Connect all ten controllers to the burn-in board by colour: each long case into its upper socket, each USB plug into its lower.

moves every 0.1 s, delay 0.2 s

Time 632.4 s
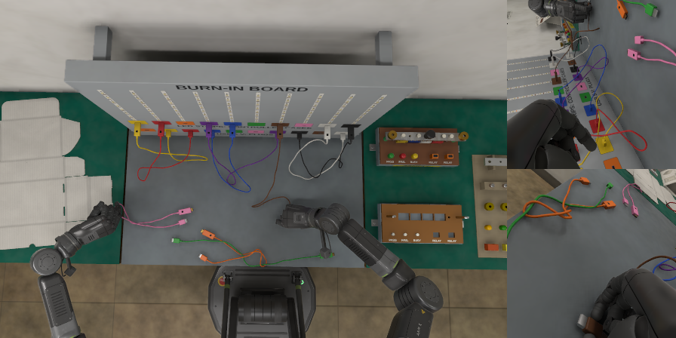C582 R538824243500600500400500504006t517532607i518562608m506544574r490540566l478539560e617764193 L398782255501559581400501501017t515476624i515431625m506457574r490460566l479461560e397756146

Rt501502498i501497498m500500499r500500499l500500499
Rt501508496i501494496m500500497r500500497l501500497
Rt501511495i501492495
Rt501509496i501492496m500500497r500500497l501501497
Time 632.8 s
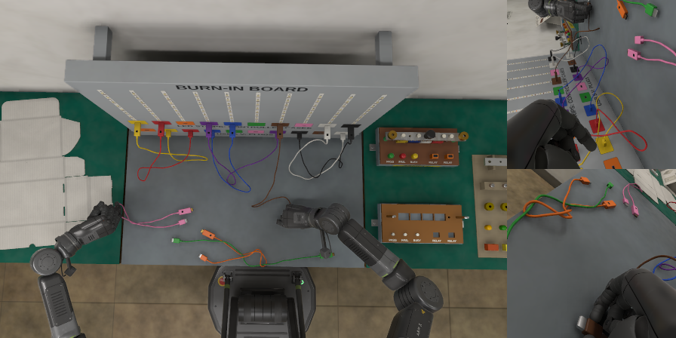C582 R538824243500600500400500504006t517530606i518559607m506544574r490540566l478539560e617764193 L398782255501559581400501501017t515476624i515431625m506457574r490460566l479461560e397756146

Rt501510496i502490496m500500497r500500497l501500497
Rm500500497r500500497l500500498
Rm500500497r500500497l500500498
Ri502490495m500500497r500500497l500500498
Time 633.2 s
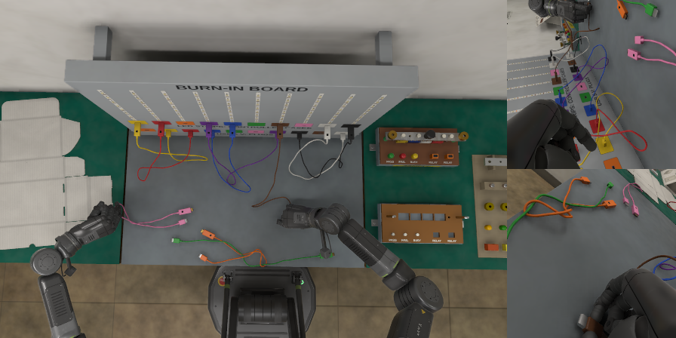C582 R538824243500600500400500504003t518533605i518559607m506544570r490540562l479540556e617764193 L398782255501559581400501501017t515476624i515431625m506457574r490460566l479461560e397756146

hold
Ri501489494m500500497r500501498l500501498
hold
R501497500500499500500
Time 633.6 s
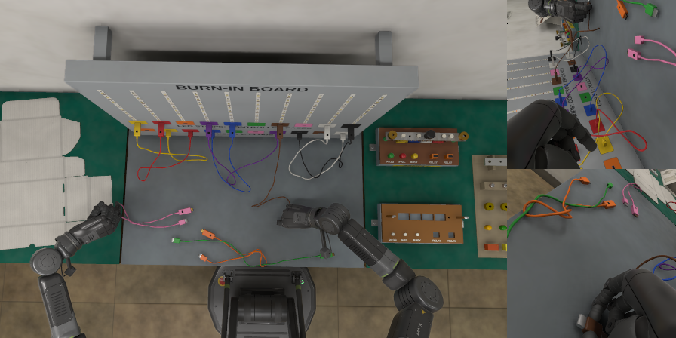C582 R538824243500600500400500504002t518534606i520559608m506544566r491540558l479539553e617764193 L398782255501559581400501501017t515476624i515431625m506457574r490460566l479461560e397756146

R502491500500498500500m500501498r499501499l500501499
R504487501500495500500
R508487501500491500500
R512490502500486500500r500502499
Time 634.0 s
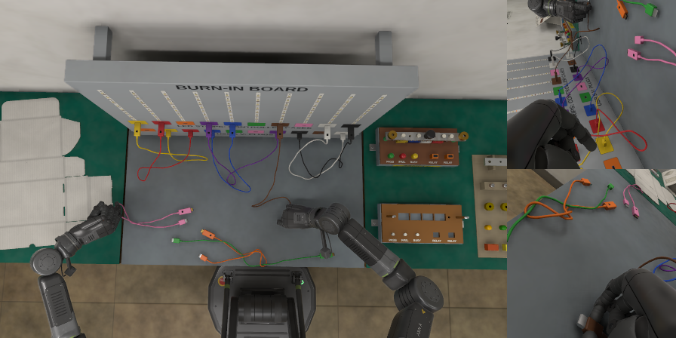C582 R538823243500600500400500503003t518534606i518559608m506544564r490541557l478541552e618763193 L398782255501559581400501501017t515476624i515431625m506457574r490460566l479461560e397756146

R514493502500482501500
R514495502500480501500
R514497502500479500500
R513497502500479500500
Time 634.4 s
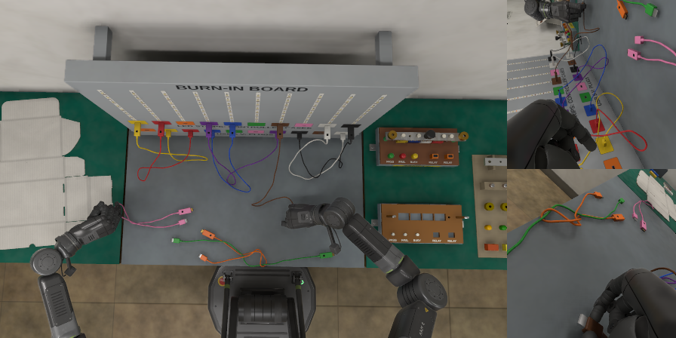C582 R542819244500600500401500486003t518534606i518559608m506545562r490543556l478541551e619760196 L398782255501559581400501501017t515476624i515431625m506457574r490460566l479461560e397756146

R512498502500479500500
R512498501500479500500
R512499501500479500500
R512499501499479500500
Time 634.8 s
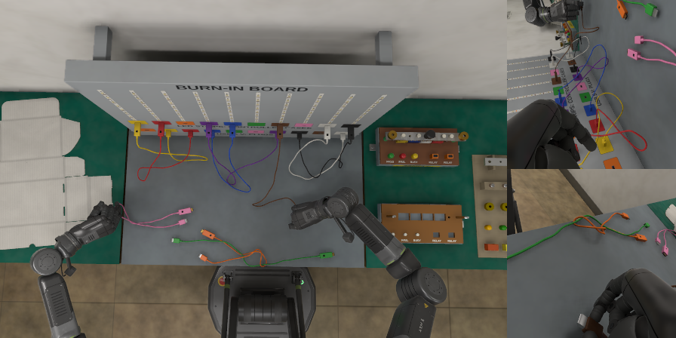C582 R547818244500600501410500456003t518534606i518559608m506545562r490543556l478541551e616758201 L398782255501559581400501501017t515476624i515431625m506457574r490460566l479461560e397756146

R512499502499479499500
R511499502500480500500
R510499502500480500500
R511499500500480500500e493492512
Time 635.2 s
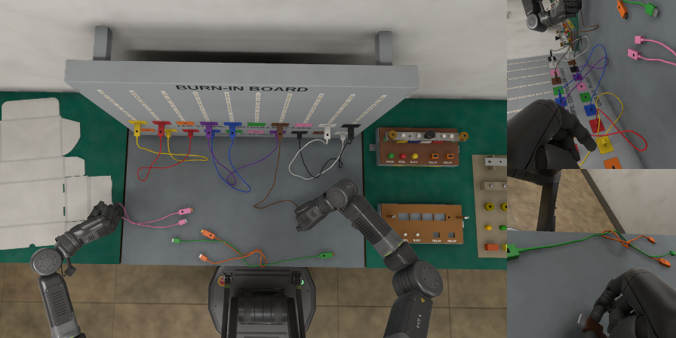C582 R551817245500600500424500435003t518534606i518559608m506545562r490543556l478541551e614756205 L398782255501559581400501501017t515476624i515431625m506457574r490460566l479461560e397756146

R511499501500479499500
R511499501500479500500
R510499501500479500500
R510499502500480500500
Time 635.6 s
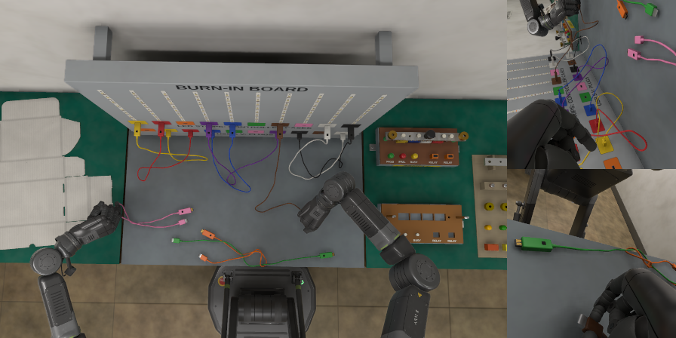C582 R555817245500600500445500416003t518534606i518559608m506545562r490543556l478541551e611753209 L398782255501559581400501501017t515476624i515431625m506457574r490460566l479461560e397756146

R511500501500480500500
R511500501500480500500
R511499501500479500500
R511500501500480500500
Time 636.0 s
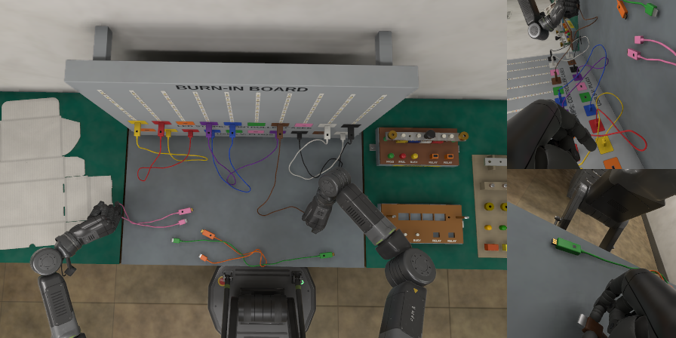C582 R559817246500600500470500404003t518534606i518559608m506545562r490543556l478541551e607752213 L398782255501559581400501501017t515476624i515431625m506457574r490460566l479461560e397756146

R512500501500479499500e497492507
R512500501500480499500e499487510
R513501502500479500500e500487508
R514502502500480500500e500487508
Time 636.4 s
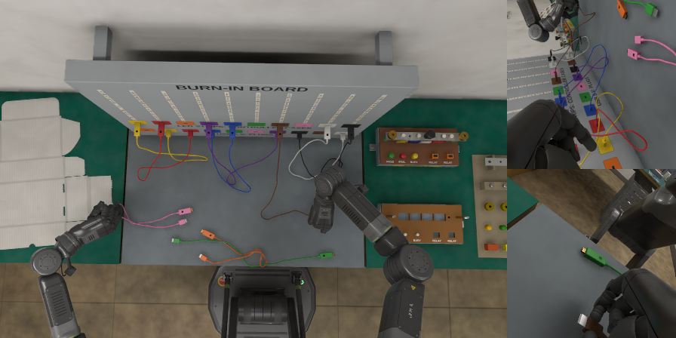C582 R563818247500600500498500400003t518534606i518559608m506545562r490543556l478541551e606750215 L398782255501559581400501501017t515476624i515431625m506457574r490460566l479461560e397756146

R514503501500480500500e500487507
R513504501500481500500e500490506
R512506501500482500500
R509509501500486500500
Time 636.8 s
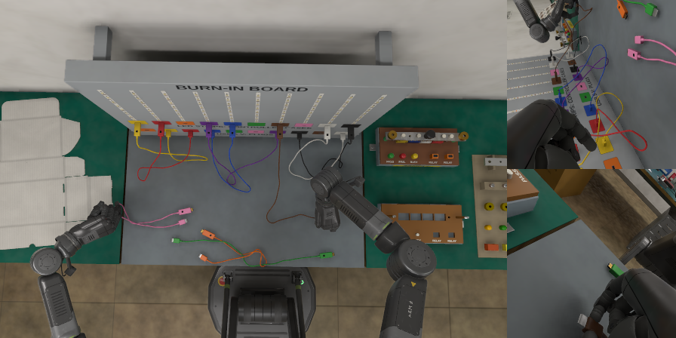C582 R568818248500600500526500403003t518534606i518559608m506545562r490543556l478541551e606744219 L398782255501559581400501501017t515476624i515431625m506457574r490460566l479461560e397756146

R505511500500491500500
R503510499500495500500t500508496i502489493
hold
R500501500
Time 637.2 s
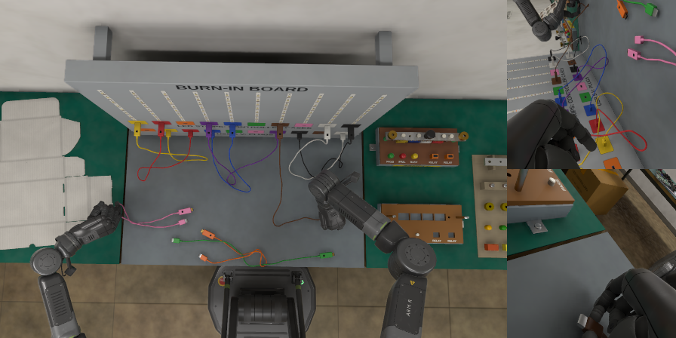C582 R571822248500600500545500411003t518534606i518559608m506545562r490543556l478541551e605744219 L398782255501559581400501501017t515476624i515431625m506457574r490460566l479461560e397756146

hold
hold
hold
hold
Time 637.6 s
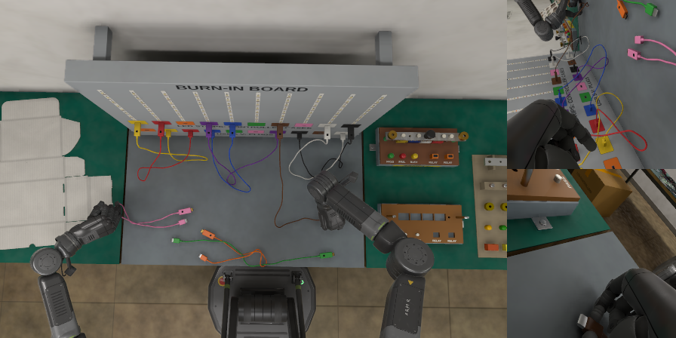C582 R571823248500600500546500411003t518534606i518559608m506545562r490543556l478541551e604744219 L398782255501559581400501501017t515476624i515431625m506457574r490460566l479461560e397756146

R501499499
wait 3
Rt500504499i501494497
Rt501500500i500499500
Rt500499500i500501500
Rt500498499i500502500
Ri500502499
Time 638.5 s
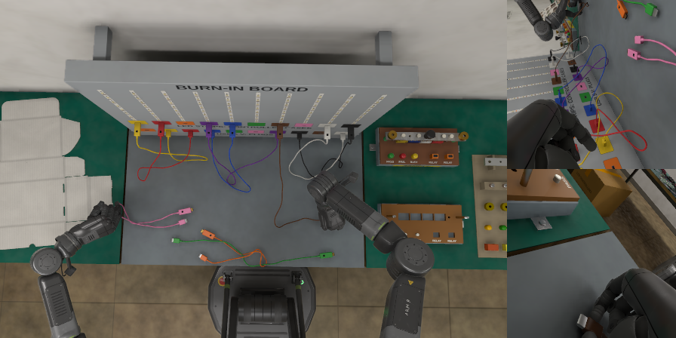C582 R571823248500600500546500411004t518533606i518559608m506545562r490543556l478541551e605744219 L398782255501559581400501501017t515476624i515431625m506457574r490460566l479461560e397756146

Rt500497500i500502499
Rt499492500i499508499m500499504r500499504l500500502
Rt499494501i499507500m500499506l500499503
Rm500500507r500498507l501498506
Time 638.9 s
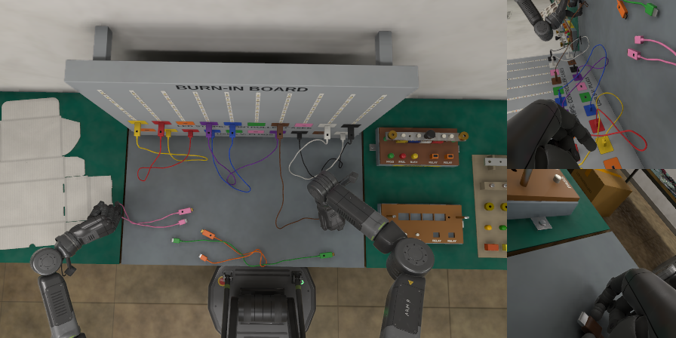C582 R571823248500600500546500411009t518530606i518563608m506545563r490543556l478541551e605744219 L398782255501559581400501501017t515476624i515431625m506457574r490460566l479461560e397756146

Rm500500506
R501493499m500500505r500501503l500500503
R501482499m500500504r500500502l500500502e506490503
R501475500501502500500r500500502l500500502e510482504
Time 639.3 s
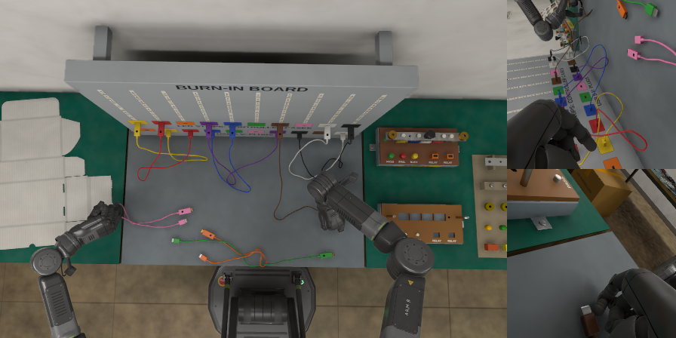C582 R571823248500600500546500411017t517525607i517569608m506544570r490541563l479539557e605744219 L398782255501559581400501501017t515476624i515431625m506457574r490460566l479461560e397756146

R501476500502506501500r500499502e512482503
R501481499503511502500e514487499
R501484499504516502500
R501485499505519502500
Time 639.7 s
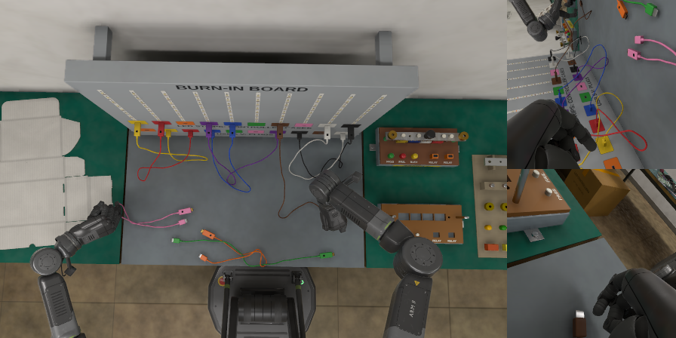C582 R571815248500600502542502409017t517525607i517569608m506544574r490541565l478539559e610738220 L398782255501559581400501501017t515476624i515431625m506457574r490460566l479461560e397756146

R501485500506520501500
R501486500506520501500
R501487499506520501500
R501488499506520501500
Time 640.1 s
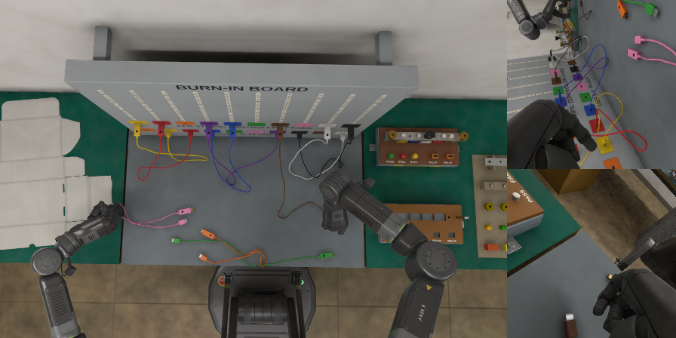C582 R571810248499600508521508403017t517525607i517569608m506544574r490541566l478539559e615736218 L398782255501559581400501501017t515476624i515431625m506457574r490460566l479461560e397756146

R501489500506520501500
R501489500506520501500
R500489501505520500500
R501489501505521500500
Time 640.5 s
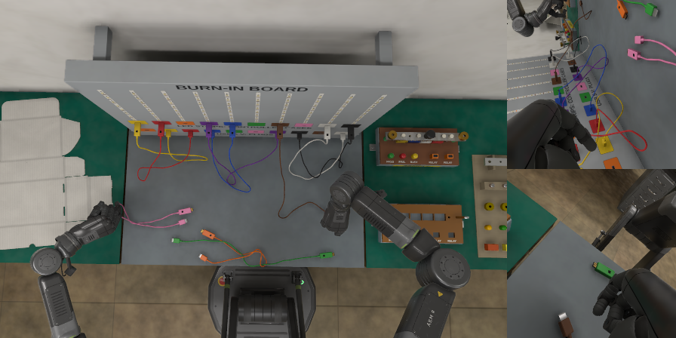C582 R571805248501599517494517402017t517525607i517569608m506544574r490541566l478539559e621735214 L398782255501559581400501501017t515476624i515431625m506457574r490460566l479461560e397756146

R501489501505521500500
R501490502505521501500
R501490502505520501500
R501490502505520501500
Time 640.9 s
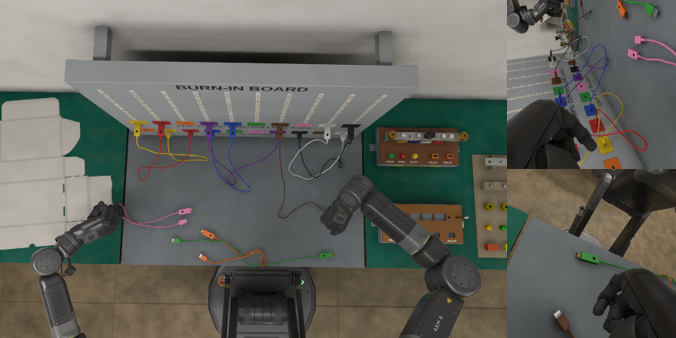C582 R572801249507597522467523409017t517525607i517569608m506544574r490541566l478539559e626734210 L398782255501559581400501501017t515476624i515431625m506457574r490460566l479461560e397756146

R501490502504521501500
R500490502504521502500
R500490503504520502500
R501491503505520503500
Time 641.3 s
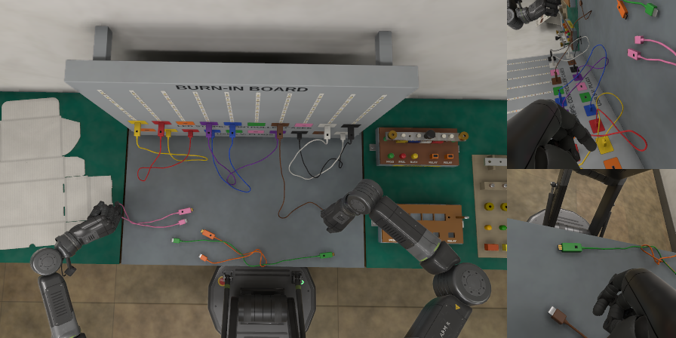C582 R572797250513596526442528423017t517525607i517569608m506544574r490541566l478539559e631733206 L398782255501559581400501501017t515476624i515431625m506457574r490460566l479461560e397756146

R501491504505520503500
R501491504506520503500
R500491505506520503500
R501492505506520504500
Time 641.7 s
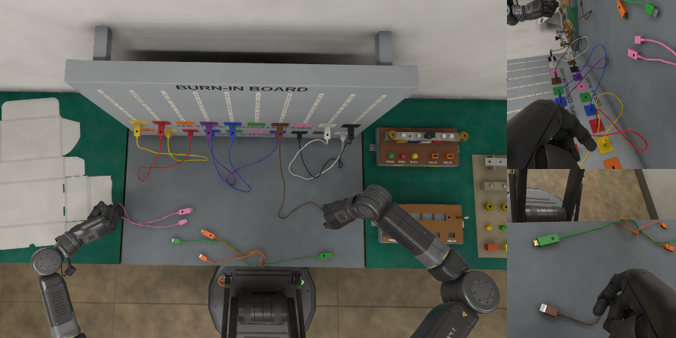C582 R572793252517595527423530444017t517525607i517569608m506544574r490541566l478539559e635732202 L398782255501559581400501501017t515476624i515431625m506457574r490460566l479461560e397756146

R501492505506519504500
R501492505507519504500
R500493505508519504500
R500493505509519504500
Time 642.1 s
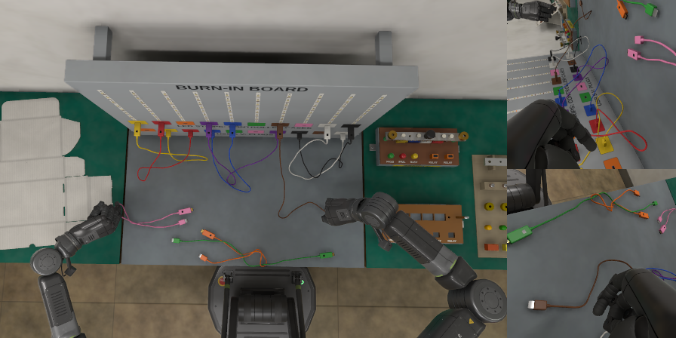C582 R572790254521593530408529473017t517525607i517569608m506544574r490541566l478539559e639731196 L398782255501559581400501501017t515476624i515431625m506457574r490460566l479461560e397756146

R500493506509519504500
R500493506509519503500
R500494507510519503500
R500494507511518502500
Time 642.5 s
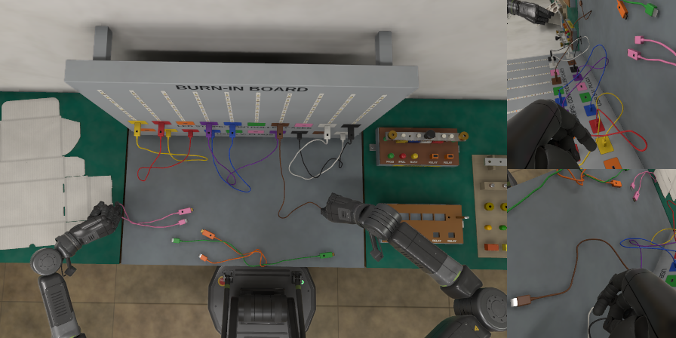C582 R572787256525590535403526501017t517525607i517569608m506544574r490541566l478539559e642731192 L398782255501559581400501501017t515476624i515431625m506457574r490460566l479461560e397756146

R500494507511518502500
R500494507511518501500
R500494507511518501500
R500496506512518500500
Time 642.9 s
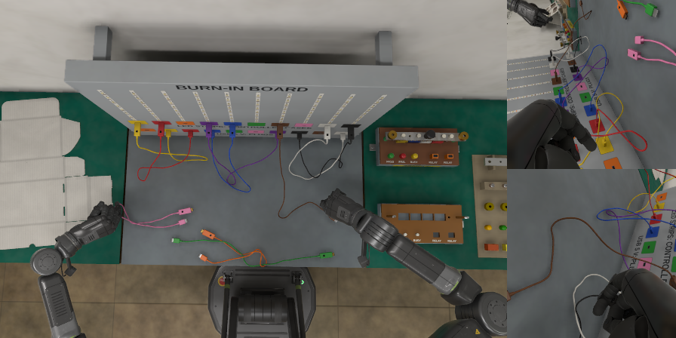C582 R572785259531586540406522525017t517525607i517569608m506544574r490541566l478539559e642732190 L398782255501559581400501501017t515476624i515431625m506457574r490460566l479461560e397756146

R499497504512518499500
R499501500512518499500
R499504496512517498500e489519502
R499507493512517497500
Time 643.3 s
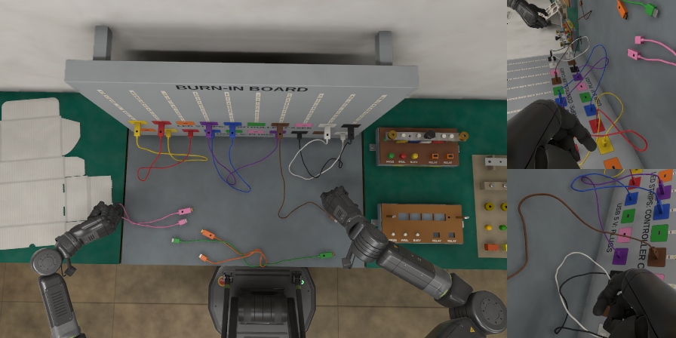C582 R572783261542579544416515553017t517525607i517569608m506544574r490541566l478539559e639739190 L398782255501559581400501501017t515476624i515431625m506457574r490460566l479461560e397756146

R499507492512517496500
R500507492512517496500
R500507491512517495500
R500508491510516495500
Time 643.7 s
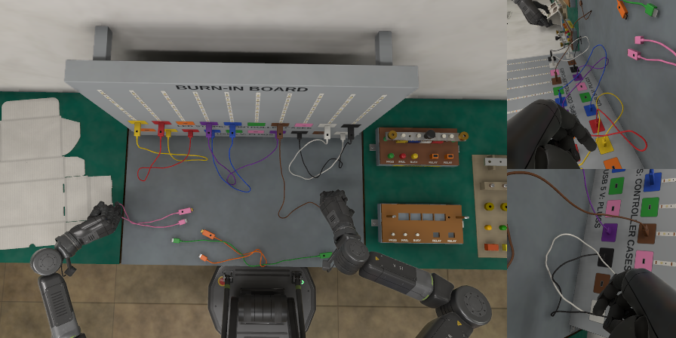C582 R572785259553571545429509570017t517525607i517569608m506544574r490541566l478539559e635746190 L398782255501559581400501501017t515476624i515431625m506457574r490460566l479461560e397756146

R499508492509514495500
R500515489506511496500
R500528483504506497500
R500540480e495514487
